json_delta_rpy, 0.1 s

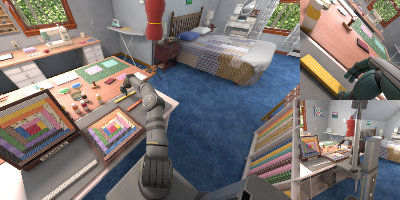R 635 -276 58, -1 0 -100, 99 -11 -1, 28, tips 13 19 104, 20 60 105, 6 60 105. Base. Camera -4 98 670, 49 -52 -70, -73 -69 0

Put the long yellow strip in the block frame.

{"arm": {"position": {"x": 0.3, "y": -0.4, "z": -0.5}, "rotation": {"roll": -0.1, "pitch": -0.1, "yaw": 0.1}, "grip": 0.34}}
